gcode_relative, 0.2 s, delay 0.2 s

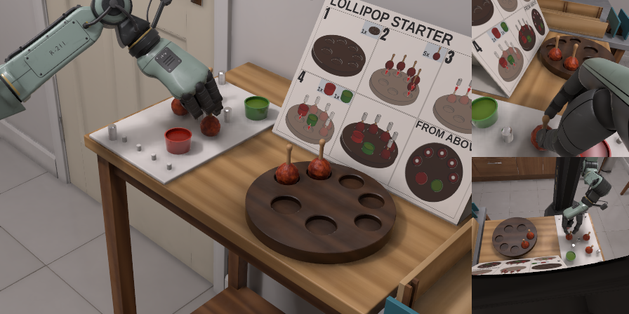R 533 -400 916, 43 -19 -88, -41 -91 0, 8, tips 19 37 148, 21 75 150, 8 52 89, -13 48 79. Camera -548 -942 1602, 76 34 -56, 42 -91 2

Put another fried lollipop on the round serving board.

G91 G1 X0.1 Y-0.1 Z-0.4 A0.0 B0.0 C0.0 S0.0
M100 (thumb) 0.1 1.7 0.0
M100 (index) 0.7 -2.0 0.1
